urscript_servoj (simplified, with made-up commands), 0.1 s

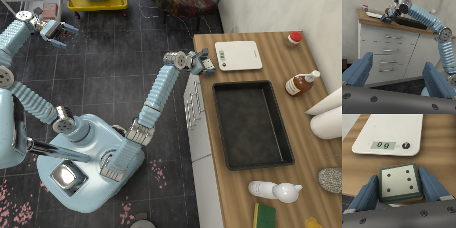R joints -17 31 3 52 120 -63 49, 715 -257 933, 72 -38 -58, -47 -88 0, 74. L joints -15 -9 -47 95 61 100 83, 384 317 949, 34 -94 -7, -94 -34 7, 94. Torso joints 238. Camera 186 -409 1672, 28 16 -95, 64 -77 6
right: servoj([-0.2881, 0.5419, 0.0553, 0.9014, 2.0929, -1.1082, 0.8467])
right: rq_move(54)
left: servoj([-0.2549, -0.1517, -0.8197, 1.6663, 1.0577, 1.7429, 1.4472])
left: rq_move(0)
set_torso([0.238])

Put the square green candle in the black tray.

right: servoj([-0.2878, 0.5426, 0.0554, 0.9003, 2.0931, -1.1087, 0.8462])
right: rq_move(98)
